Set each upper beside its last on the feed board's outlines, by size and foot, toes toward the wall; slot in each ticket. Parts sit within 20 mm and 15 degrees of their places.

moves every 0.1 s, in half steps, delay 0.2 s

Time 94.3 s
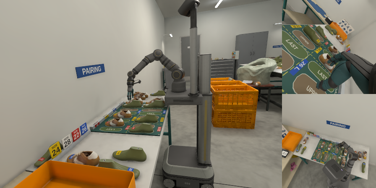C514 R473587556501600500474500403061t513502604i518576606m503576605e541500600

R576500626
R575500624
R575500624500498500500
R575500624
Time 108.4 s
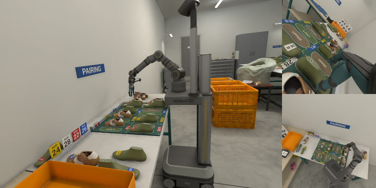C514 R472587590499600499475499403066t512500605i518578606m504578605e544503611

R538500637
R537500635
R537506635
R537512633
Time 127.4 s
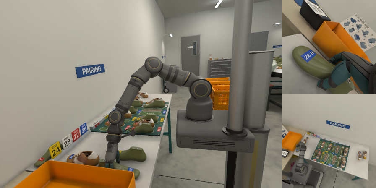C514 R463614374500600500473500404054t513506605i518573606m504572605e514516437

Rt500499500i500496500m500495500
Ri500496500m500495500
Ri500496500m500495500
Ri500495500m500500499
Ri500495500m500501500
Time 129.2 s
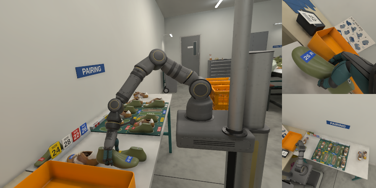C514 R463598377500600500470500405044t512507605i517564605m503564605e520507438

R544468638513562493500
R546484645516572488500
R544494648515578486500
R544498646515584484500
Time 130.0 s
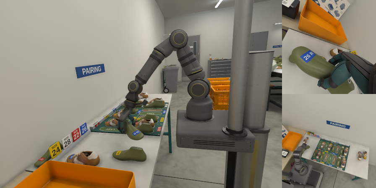C514 R477590419515599508415517450044t512507604i517564605m503564605e547486439

R539498633505590486500
R538498631503590489500
R538500631501590494500
R538500631501590498500
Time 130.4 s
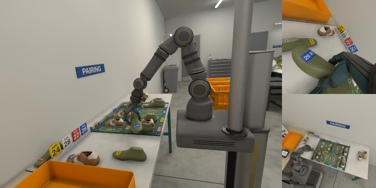C514 R484589439526597500403526496044t512507604i517564605m503564605e553484436

R540500630502590501500
R542500630505590503500
R542498630508590506500
R542498632510590508500
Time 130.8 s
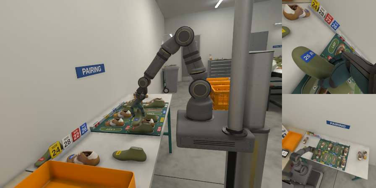C514 R490590459524596487413527542044t512507604i517564605m503564605e555483436

R545498633513588511500
R546498637517588510500
R546498639521588509500e455514494
R545498643522586507500
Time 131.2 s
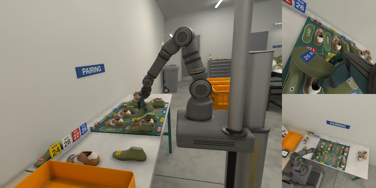C514 R497590479512598483443521579044t512507604i517564605m503564605e555483437

R546498645524584504500
R547498649523578503500
R546500647522572499500
R542504640518562498500
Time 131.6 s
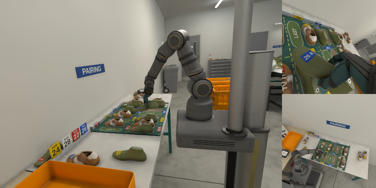C514 R504590502501599490485510598044t512507604i517564605m503564605e548486437

R538510622512550497500
R530516596508536498500
R520520565504522499500
R511516538504512499500
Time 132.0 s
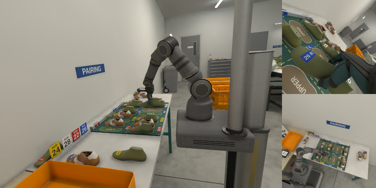C514 R511591523500600498519502598044t512507604i517564605m503564605e536493442

R504510517
hold
hold
R500498502500500500500
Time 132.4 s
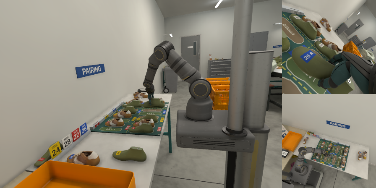C514 R513594529500600500526500596044t512507604i517564605m503564605e531497447

hold
hold
R499506502
R498518507
R496538509
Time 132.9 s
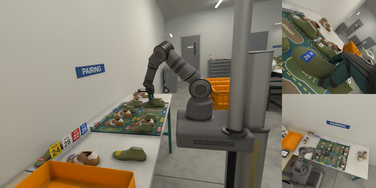C514 R513594530500600500526500596044t512507604i517564605m503564605e531498447

R494556510499500502500
R496566507
R499566504
R500558502
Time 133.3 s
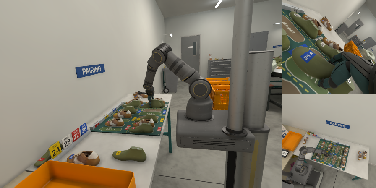C514 R512599531500600500526500596044t512507604i517564605m503564605e528501449

R500546500
R500532500
R500520500
R500510500
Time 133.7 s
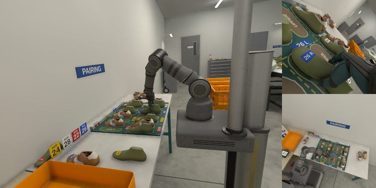C514 R512609531499600499526501596044t512507604i517564605m503564605e523507452

R500504500
hold
hold
hold
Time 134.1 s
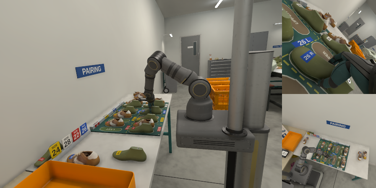C514 R512612531499600499526501596044t512507604i517564605m503564605e522509452

hold
hold
hold
R500498498
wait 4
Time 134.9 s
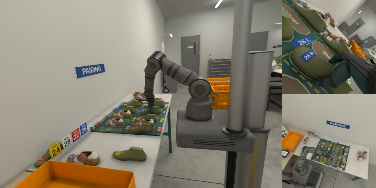C514 R512612531499600499526501596044t512507604i517564605m503564605e522509452

Rt501514499i500492499m500495499
Rt500501500i500499500m500499500
Rt500499500i500501500m500501500
R500496502t500499500i500502500m500502500
R500488500t500499500i500502500m500503500
R500476500t500498500i500503500m500503500
R500450500t500495500i500508500m500509500
R499424496t500498500
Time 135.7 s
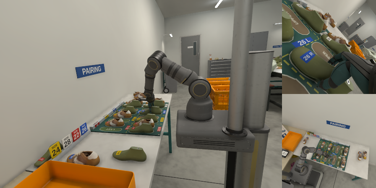C514 R512611531499600499526501596050t512504604i517567605m503566605e522509452

R495402481t500501500e553434471
R490394459
R482408426t500502500
R475428399
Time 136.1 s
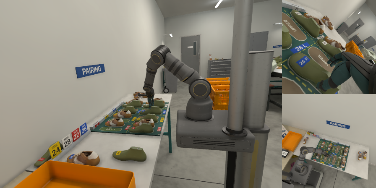C514 R512599530499600499526501596059t512502605i517574605m503574605e527502449

R470456376
R465474366500498498500
R464490361
R464496361
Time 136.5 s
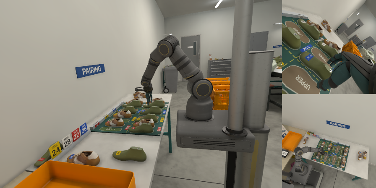C514 R508588514499600499526501596058t512503604i517574605m503575605e536492438

R466500360
R466500360500500500500
R466500360
R466500360
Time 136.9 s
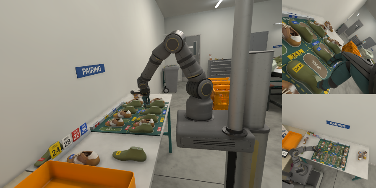C514 R502587491499600500525501597058t512503604i517574605m503575605e541488427

R464500361
R463500359500500498500
R463500359
R465500358
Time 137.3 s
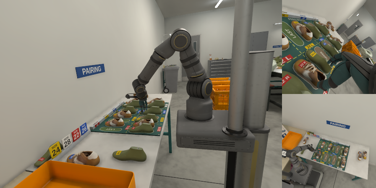C514 R496587469499600500526500597058t512503604i517574605m503575605e546487421

R466500360
R466500360500498500500
R466502360
R464502361
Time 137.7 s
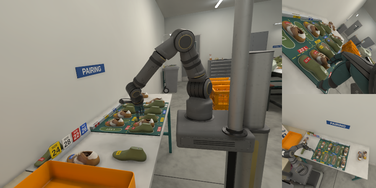C514 R491587446500600500526500597058t512503604i517574605m503575605e546489414

R464502361
R464506363
R467516364
R468528370
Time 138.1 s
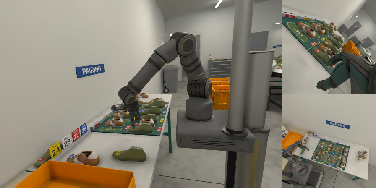C514 R485587423500600501525499597058t512503604i517574605m503575605e544493406

R473542391
R480554418
R488552449
R494542475
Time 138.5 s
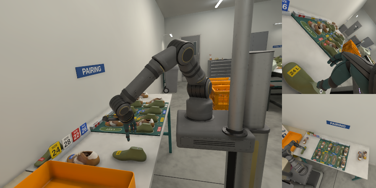C514 R480592403500600501525499597058t512503605i517574605m503575605e539501397

R498526490
hold
hold
hold
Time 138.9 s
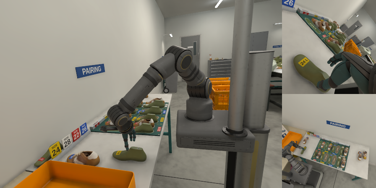C514 R479599398500600501525499597058t512503605i517574605m503575605e536507393

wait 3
R499498504
hold
hold
R497506505
R497514505
R497532505
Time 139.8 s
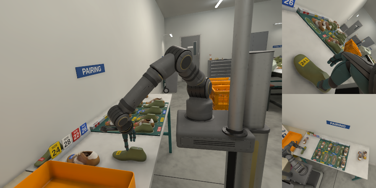C514 R479599398500600500525500597058t512503604i517574605m503575605e536507393

R497546503498500499500
R497556503
R499556502
R500550502
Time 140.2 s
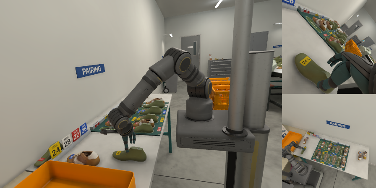C514 R478603398500600500525500597058t512503605i517574605m503575605e534510392

R500540502500500500500
R500528502
R500520502
hold
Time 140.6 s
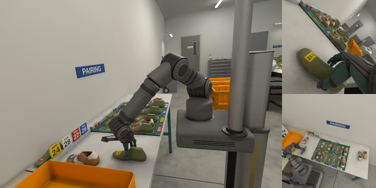C514 R478611398501600500525500597058t512503605i517574605m503575605e532514390

hold
hold
hold
Rt500503500i500498500m500497500
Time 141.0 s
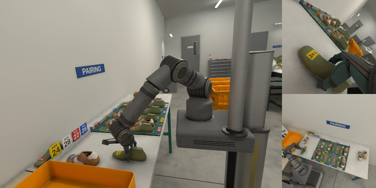C514 R478614398500600500525500597058t512503605i517574605m503575605e531516390

Rt500505500i500496500m500495500
Rt500505500i500495500
Rt500505500i500495500m500495500
Rt500504500i500495500m500495500
Rt500504500i500495500m500495500
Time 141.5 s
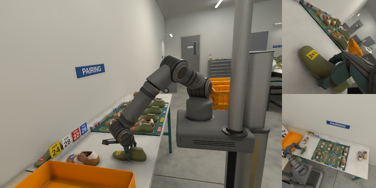C514 R478614398500600500525500597049t513508605i517570605m503570605e531516390

Rt500499500i500495500m500495500
Rt500504500i500498500m500499500
Rt501514498i500493499m500497499
Rt502524495i500488497m501494498
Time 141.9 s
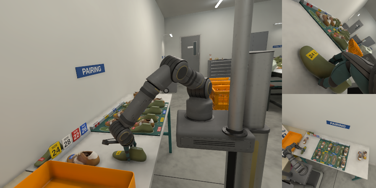C514 R478614399500600500525500597044t513509605i517565606m503565606e531516390

R499498502t502526495i500485497m501492498
R499488502t502526494i500483496m500490497
R499476502
R500450502
R501426506m500490498
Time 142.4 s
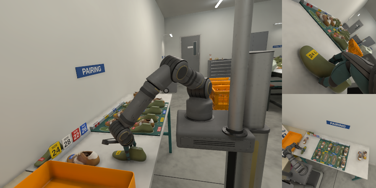C514 R478613398500600500525500597041t513512604i518565605m503565605e531516390

R496402519
R491396539
R482406568
R474426597
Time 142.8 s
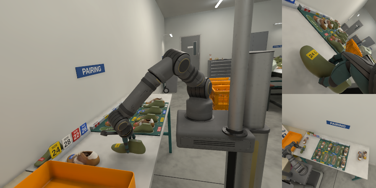C514 R478602400500600500525500597040t513512604i518565605m503565605e534510392

R469450619
R466470630
R465484636
R463494637
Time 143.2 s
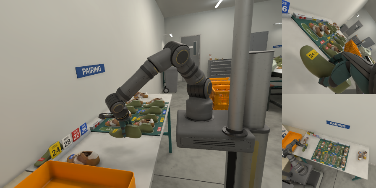C514 R474591415500600499525500597040t513512604i518565605m503565605e535502399

R464496639
R464498639
R464498639500502502500
R463498637
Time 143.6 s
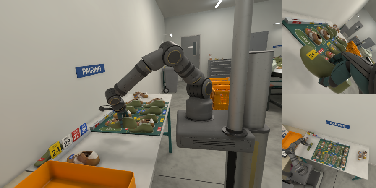C514 R468590436501600500525500597040t513512604i518565605m503565605e531502406

R463498637
R465498636
R464498639
R466498638
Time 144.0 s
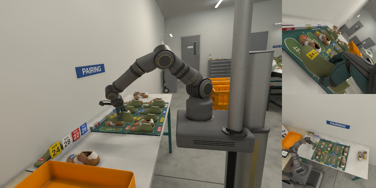C514 R462590458500600500526500597040t513512604i518565605m503565605e525504413

R463498637
R463498637
R465500634
R466504632
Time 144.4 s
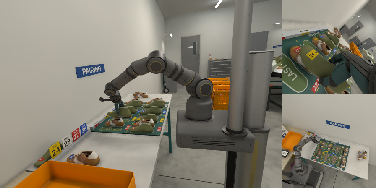C514 R456590480500600500526500597040t513512604i518565605m503565605e518509423

R471510616
R475514599
R482518570
R488518544
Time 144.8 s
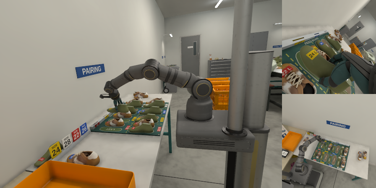C514 R451591500500600500526500597040t513512604i518565605m503565605e513519436

R495512522
hold
hold
hold
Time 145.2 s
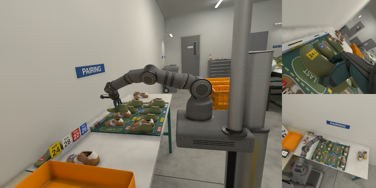C514 R449593507500600500526500597040t513512604i518565605m503565605e511526443

hold
hold
hold
R501498498
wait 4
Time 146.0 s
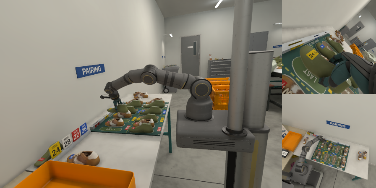C514 R449594507500600500525500597040t513512604i518565605m503565605e511526443

R500508502
R503520503500502498500
R503542505
R503560505499500496500
R503570503
R502570501
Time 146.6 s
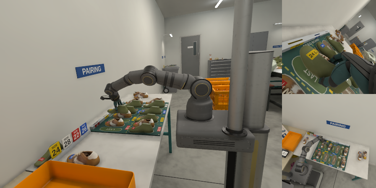C514 R449596507501600500526500597040t513512604i518565605m503565605e510528444

R500560500
R500548500
R500534502
R500522502
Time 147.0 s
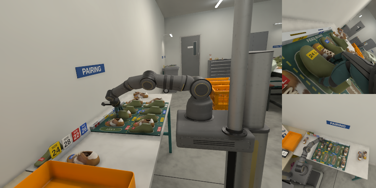C514 R449608508502600499526500597040t513512604i518565605m503565605e509535445

hold
R500504500
hold
hold
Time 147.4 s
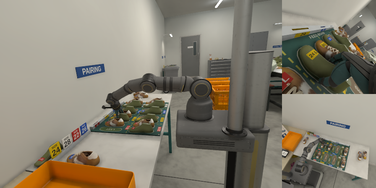C514 R449612508502600500526500597040t513512604i518565605m503565605e508538446

Rt501519496i499487498m501492498
Rt500507500i500496500m500497500
R500500500t500499500i500501500m500501500
R500498500t500499500i500501500m500501500
R500490500t500499500i500502500m500502500
R502474501t500498500i500502500m500502500
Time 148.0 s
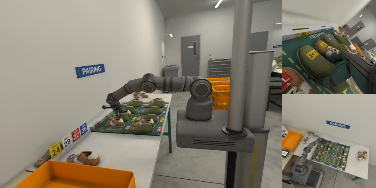C514 R449612508502600499526500597044t513510605i518566605m503566606e508538446

R502444501t500496500i500505500m500505500
R502414500t500497500i500503500m500503500
R498388492500498502500t500499500
R493376481500494502500
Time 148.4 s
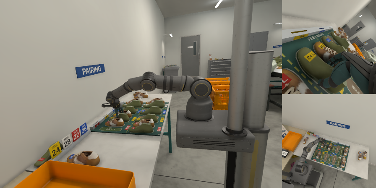C514 R449608508502600499526500597050t513507605i518570605m503570606e509535445

R482382451500484502500t500501500
R470402421501474504500
R461432390501458506500
R452458370502444510500
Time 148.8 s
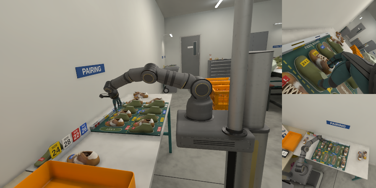C514 R447589503500600500521500598051t513507605i518571605m503571606e511524442

R449478358503432512500
R447490352501424514500
R447496352499418515500
R446498353497414515500
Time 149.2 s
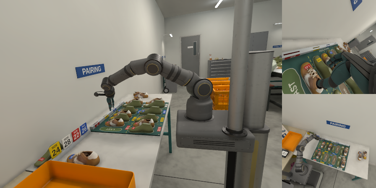C514 R440582483495600501490499600051t513507605i518571605m503571606e516512430

R446500355497412515500
R446500355495410514500
R446500355493414514500
R444498355491416513500
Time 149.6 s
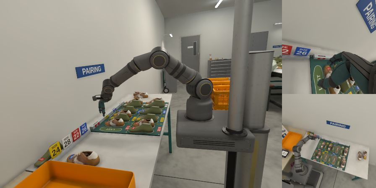C514 R431582459488599496446497584051t513507605i518571605m503571606e522505423

R445500357491424513500
R444502361490430511500
R449510377492444508500
R458516395491456506500
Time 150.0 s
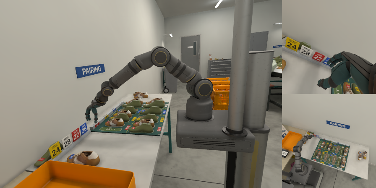C514 R422582436486598486415495552051t513507605i518571605m503571606e523503426

R470522427495472503500
R481524455
R491518480498494500500
hold
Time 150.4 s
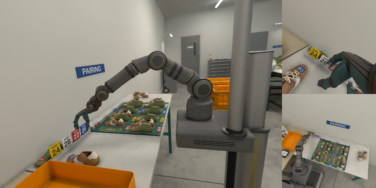C514 R415585419487597480405493530051t513507605i518571605m503571606e519508429

hold
R500500502498500500500
hold
hold
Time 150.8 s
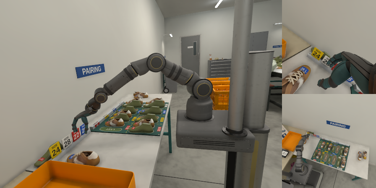C514 R414587417487597479404493529051t513507605i518571605m503571606e517510429

hold
B504502500
B515506500
B529513500
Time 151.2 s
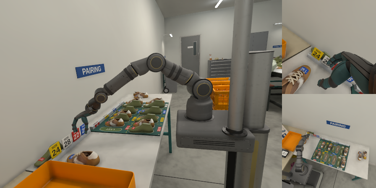C514 R414587417487597478405493529051t513507605i518571605m503571606e517510429

B542518500
B548521500
B548521500
B542519500
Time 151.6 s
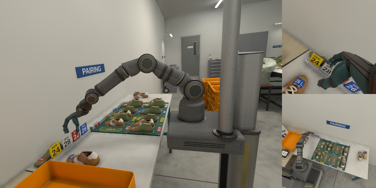C514 R400587415487597478405493529051t513507605i518571605m503571606e506510427

B530513500
B514506500
R507494504
hold
